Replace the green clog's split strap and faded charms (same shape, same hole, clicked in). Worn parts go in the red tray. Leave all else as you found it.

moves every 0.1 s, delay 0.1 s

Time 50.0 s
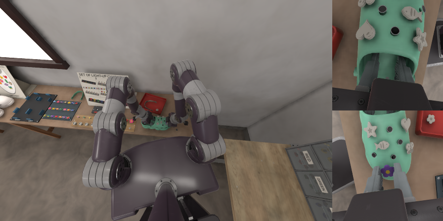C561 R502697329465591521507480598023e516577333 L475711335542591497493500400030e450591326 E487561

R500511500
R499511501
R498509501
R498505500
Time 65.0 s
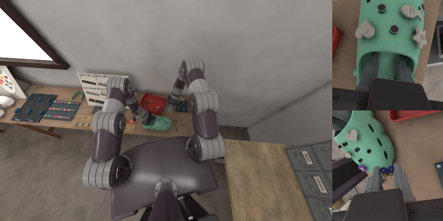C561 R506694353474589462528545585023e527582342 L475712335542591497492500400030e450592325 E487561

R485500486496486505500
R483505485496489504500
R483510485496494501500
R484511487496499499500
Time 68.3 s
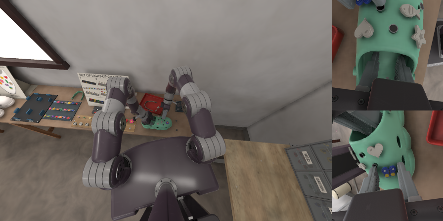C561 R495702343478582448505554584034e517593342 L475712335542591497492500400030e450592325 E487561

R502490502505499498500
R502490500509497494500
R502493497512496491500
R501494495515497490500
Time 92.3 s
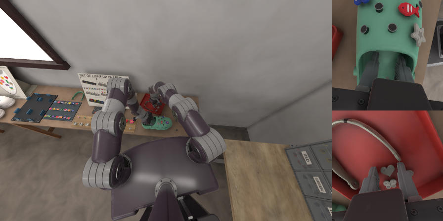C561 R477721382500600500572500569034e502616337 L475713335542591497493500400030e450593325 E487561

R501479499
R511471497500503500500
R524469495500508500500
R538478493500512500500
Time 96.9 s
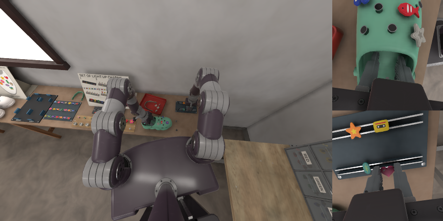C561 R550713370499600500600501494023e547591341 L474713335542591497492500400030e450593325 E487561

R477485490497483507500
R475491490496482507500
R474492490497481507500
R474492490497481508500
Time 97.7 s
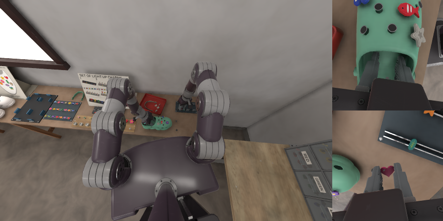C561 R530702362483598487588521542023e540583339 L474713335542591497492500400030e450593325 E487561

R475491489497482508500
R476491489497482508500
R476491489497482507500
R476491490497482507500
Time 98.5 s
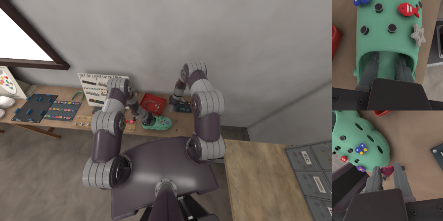C561 R510695353476591466547541578023e529583338 L474713335542591497492500400030e450593325 E487561

R477491489497482507500
R476492489497482507500
R475494489497482507500
R474499488497485506500
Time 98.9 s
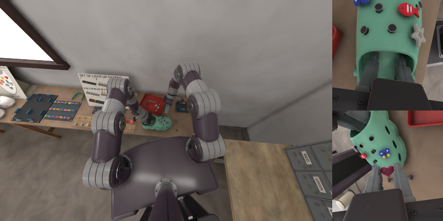C561 R499691349478587456520548586023e522583337 L474713335542591497492500400030e450593325 E487561

R473505489498490505500
R475510490499495503500
R480512492
R489508495
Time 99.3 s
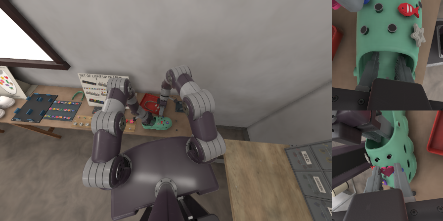C561 R488693344480584450502552586023e514588337 L475713335542591497492500400030e450593325 E487561

hold
R500499499
hold
R500500499
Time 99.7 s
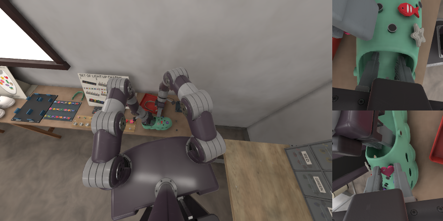C561 R485695343480584450502551586023e512590336 L475713335542591497492500400030e450593325 E487561

R500505499
R500509498
R499510497
R499508496
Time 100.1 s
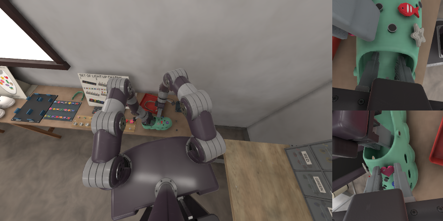C561 R485698343480584450502552586023e512591337 L475713335542591497492500400030e450593325 E487561

R499504496
hold
hold
R499505495
R499507493
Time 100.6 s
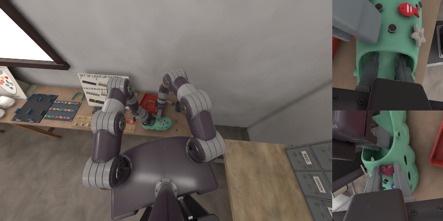C561 R485699343480584450502551586023e511593337 L474713335542591497493500400030e450593325 E487561

R499507493
R499506495
R500502498
R501497501
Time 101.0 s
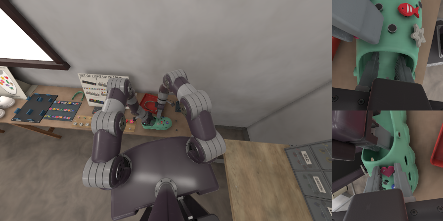C561 R485700342479584450502551586023e511593337 L474713335542591497492500400030e450593325 E487561

R501496501
hold
hold
hold
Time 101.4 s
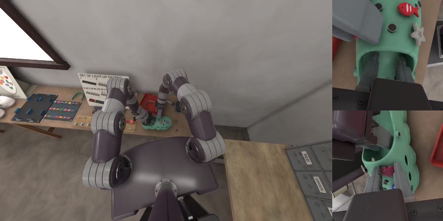C561 R485699342480584450502551586023e511593337 L475713335542591497492500400030e450593325 E487561

R501499499
R500500498500500500511
R500501498
hold
hold
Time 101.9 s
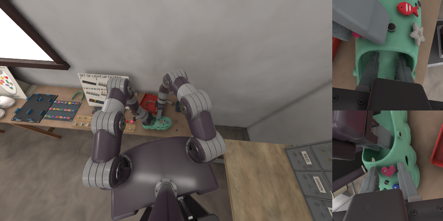C561 R485700342480584450502551586034e511593337 L475713335542591497492500400030e450593325 E487561

R500498499
R501494501502500499500
R502490501504499499500
R502489494508497497500
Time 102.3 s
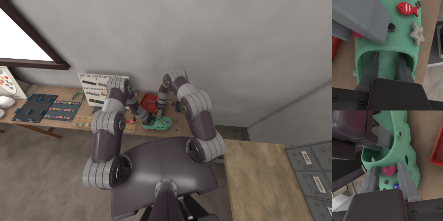C561 R485699342480585451502551586034e511592336 L475713335542591497493500400030e450592325 E487561

R502490486512496495500
R500492484515496495500
R500493485516498496500
R500494487517499497500
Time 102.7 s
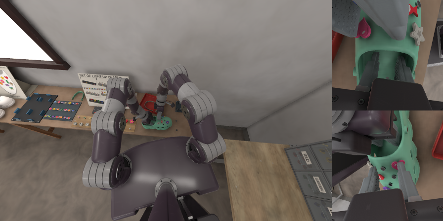C561 R486695339486592462500538592034e509580329 L475713335542591497492500400030e450592325 E487561

R500494488518499498500
R500495489517499499500
R499494489517500500500
R499494489518500501500
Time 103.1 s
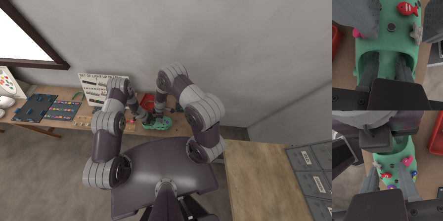C561 R486693334490599490499510600034e506571319 L475713335542591497492500400030e450593325 E487561

R500494490518500501500
R500495491517500502500
R499495492517500503500
R499495493517499504500 L501502498
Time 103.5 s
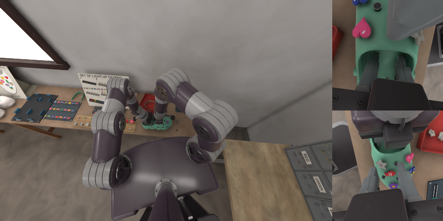C561 R486691330488598517500483598034e506568305 L475713335542591497492500400030e450593325 E487561

R499496493516499505500e508507472 Le501503501
R499500493515499504500e500510480 L501503498
R500505493513500502500e489512489 L501504498e501504502
R500512495508500501500e486516497 Le499506500
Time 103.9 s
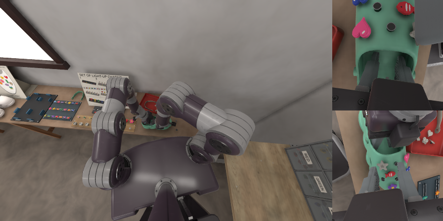C561 R485689327482590540500459591034e508569294 L474712335542591497492500400030e450592326 E487561

R500517498e487518504
R500512499e492512505
Re498504502
L501504498
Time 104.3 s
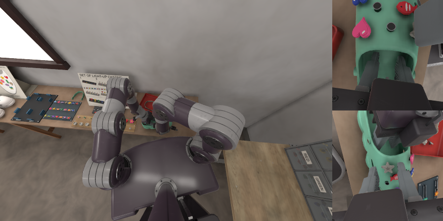C561 R486695326482586547501453588034e503576294 L474712335542591497492500400030e450592326 E487561

R501499499
R501501500
R501506503
R501510505501500500500
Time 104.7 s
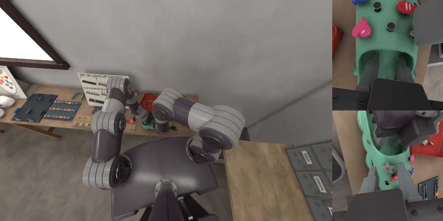C561 R485695327481587547501453588034e503576295 L474713335542591497492500400030e450592326 E487561

R501511505
R500509504e494509509
R500504502
hold
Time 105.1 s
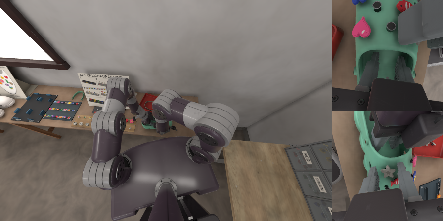C561 R486699329481586547501452588034e501581297 L474713335542591497492500400030e450592326 E487561

hold
R500499500500500500466
hold
hold
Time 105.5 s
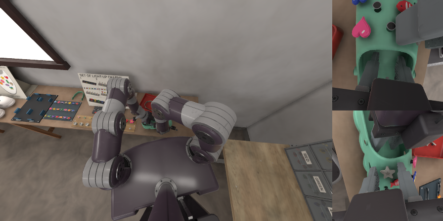C561 R485700329481586547501452588034e501582298 L474713335542591497492500400030e450593326 E487561

hold
R501499499
R501496497
R502492495
R502486497
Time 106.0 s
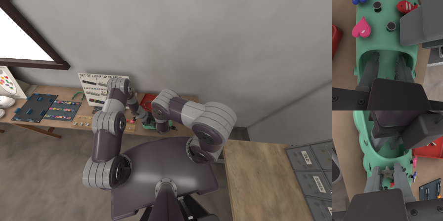C561 R486700329481586547501452588023e501581298 L474713335542591497492500400030e450593326 E487561

R501483503499500500500
R501481513497502501500
R500481522494504503500
R500490527490506505500 L501500499
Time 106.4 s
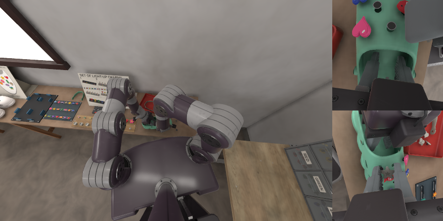C561 R486693331481587545502454589023e504574298 L474713335542591497492500400030e450593326 E487561

R500501530488508506500 L501499499
R501507533488510504500 L501499499
R502508534488512502500
R502508536490514500500
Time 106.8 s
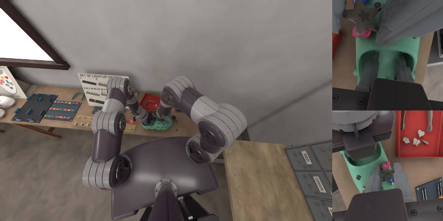C561 R485692342479592534513468594023e511574306 L474713335542591497492500400030e450593325 E487561

R503509536491515499500e495513531
R503509537491516498500e493514533
R503510537491516498500e495517531
R503509536492515497500e497522526 Le500502501
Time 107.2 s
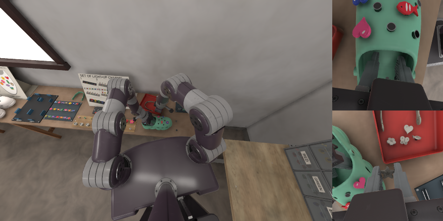C561 R486698360487597521536485592023e511581318 L475714335542591497492500400030e450593326 E487561

R501508536492515497500
R500509537492516496500
R500510537493515496500
R501514536493514497500
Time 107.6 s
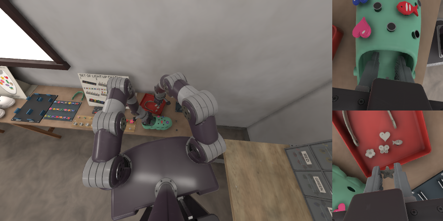C561 R487701374494599511554494584023e509592329 L474713335542591497493500400030e450593325 E487561

R500520531494513498500
R500528520496509500500
R499532509499504501500
R498530502e499531504 Le500501501
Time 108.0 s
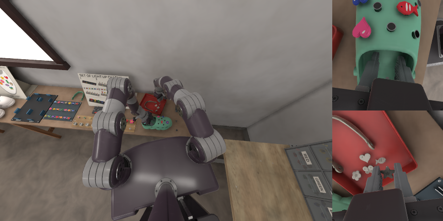C561 R487710389500600499570500571023e509612338 L475713334542591497493500400030e450593325 E487561

R499524499501500500500
R499513498
hold
hold
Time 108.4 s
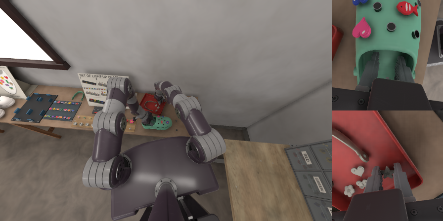C561 R487720390500600499571500570023e509621339 L474713335542591497492500400030e450592326 E487561

hold
R499503498500500501511
hold
hold
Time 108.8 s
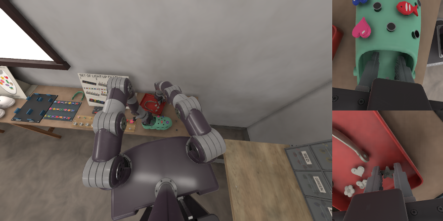C561 R487720390500600500571500570034e509621339 L474713335542591497492500400030e450593326 E487561

hold
R499500498
R499491498 L501500499
R502479498501501500500
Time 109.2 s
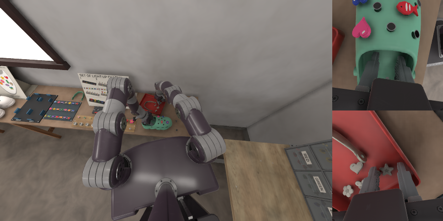C561 R487720390499600499572501570034e509621339 L474713335542591497492500400030e450593326 E487561

R510469498501505500500
R521469497500509500500
R531480498499513500500
R538493498499517500500
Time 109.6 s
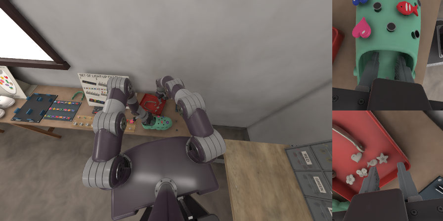C561 R492709390499600501576500565034e512608339 L475713335542591497492500400030e450592326 E487561

R541499497500518500500
R540499497500518499500
R540499497500518499500
R540499498500518500500
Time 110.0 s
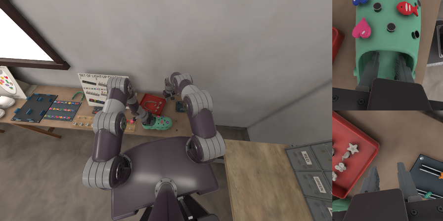C561 R506708389499600500589501546034e521601340 L474713334542591497492500400030e450592325 E487561

R540499498500518500500
R540499498499518500500
R539499497499517499500
R538500497500517499500
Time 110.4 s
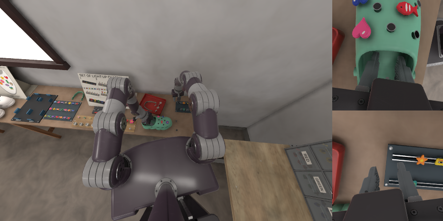C561 R526707389499600500599501516034e531599341 L474713335542591497492500400030e450592325 E487561

R535505498500516500500
R528510498500513500500
R516516499500507499500
R505517499
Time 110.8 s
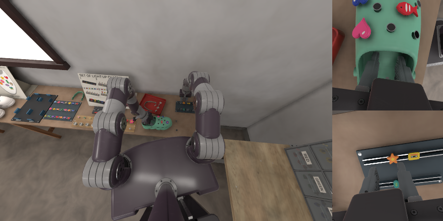C561 R540710388499600500600501493034e540600342 L474713335542591497492500400030e450592326 E487561

R500510499 L500501499
R499502499
hold
hold
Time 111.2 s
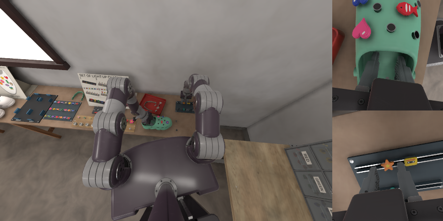C561 R542715388500600500600500491034e541605342 L474713335542591497492500400030e450592325 E487561

R499505499
R500510499
R500510498
R500507499501499500500
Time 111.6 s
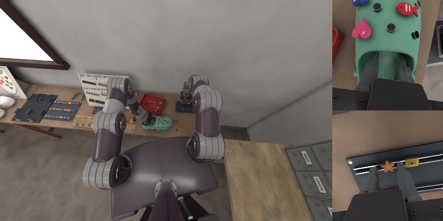C561 R542717388500600499600500491034e541607343 L474713335542591497492500400030e450592326 E487561

R499504499
hold
hold
R500499499
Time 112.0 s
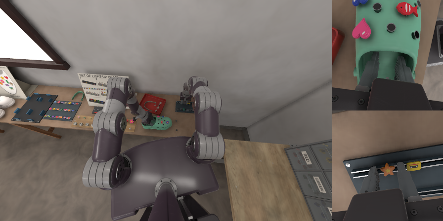C561 R542720388500600500600500492034e541609343 L474713335542591497492500400030e450592325 E487561

hold
hold
hold
R500499499500500500466
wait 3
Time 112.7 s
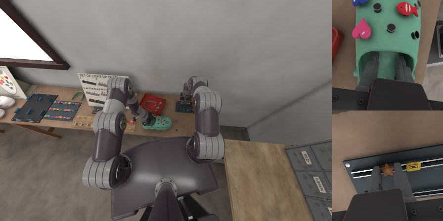C561 R542720388500600500600500492024e541609343 L474713335542591497492500400030e450592325 E487561

R499497499
R499490499
R499481498
R495473494501496499500
R491470489503491499500
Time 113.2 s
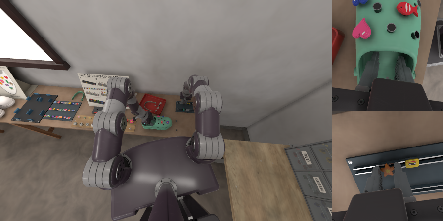C561 R542716388500600501600500492024e541605342 L474713334542591497492500400030e450593325 E487561

R486476484504486499500
R482485480505483499500
R480490478505482499500
R480491478505482499500
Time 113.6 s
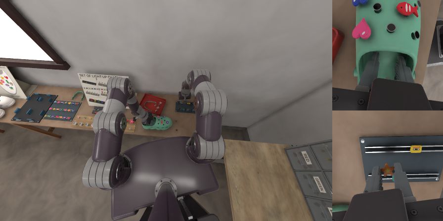C561 R536706382501600507599498511024e537592338 L474713335542591497492500400030e450593326 E487561

R480492479506481500500
R480492479506481500500
R481492479506482499500
R481492479506482499500
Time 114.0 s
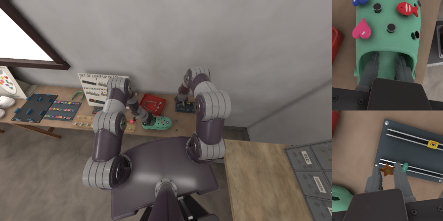C561 R528703373498599516592495538024e532584332 L475713335542591497492500400030e450593326 E487561

R480492479506482499500
R480492479506482498500
R479492479506482498500
R478492479506482499500
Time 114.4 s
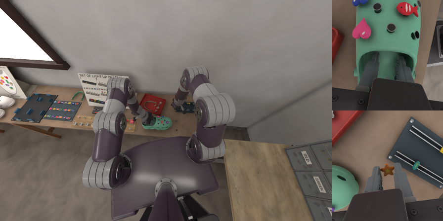C561 R521700365495597524580489559024e528578326 L475713335542591497492500400030e450593326 E487561

R479492478506482499500
R479492478506482499500
R479492478506482498500
R480492478506481498500
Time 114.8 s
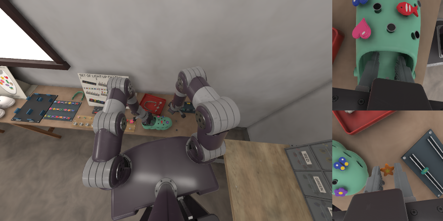C561 R512696356490595531561481577024e523575319 L475713335542591497492500400030e450593326 E487561

R480492479507481498500
R480492479507482497500
R480492478507483496500
R480491478508484495500
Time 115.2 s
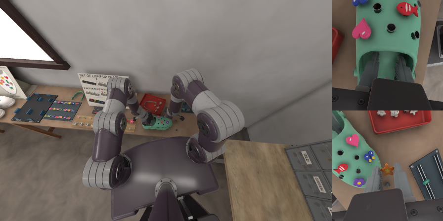C561 R503693346484591538534469589024e518572312 L475713335542591497492500400030e450593326 E487561

R479492478508484494500
R479494477508485493500
R479501476507488495500
R480508476504491497500
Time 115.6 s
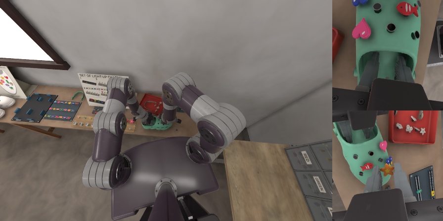C561 R495690338483588544512458590024e509570304 L475713335542591497493500400030e450593326 E487561

R482513479502495499500
R486514484
R493509490
hold
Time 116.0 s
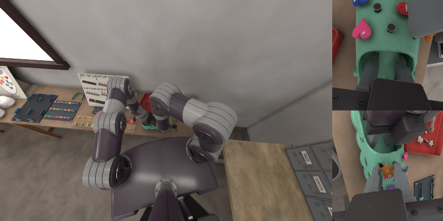C561 R486694328482586547500452588024e499576298 L475713335542591497493500400030e450593326 E487561

hold
hold
R501505501
R501511502
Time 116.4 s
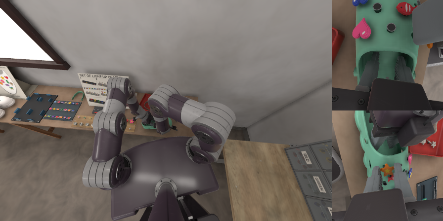C561 R486695327481586547500452588024e499576298 L475713335542591497493500400030e450593326 E487561

R501511503
R500508503
R500508504
hold
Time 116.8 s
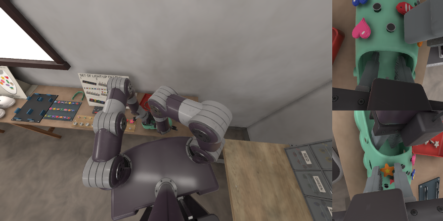C561 R486699329481586547500452588024e498580301 L474713336542591497493500400030e450593327 E487561

hold
R499504504
R498507505
R498507505
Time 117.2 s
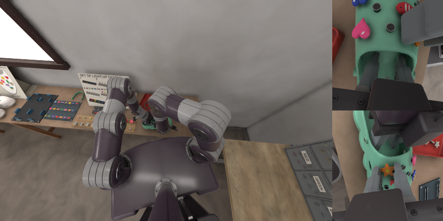C561 R486700329481586547500452588024e498581301 L474713336542591497493500400030e450593327 E487561

hold
R499501502
R501497499
R501496498
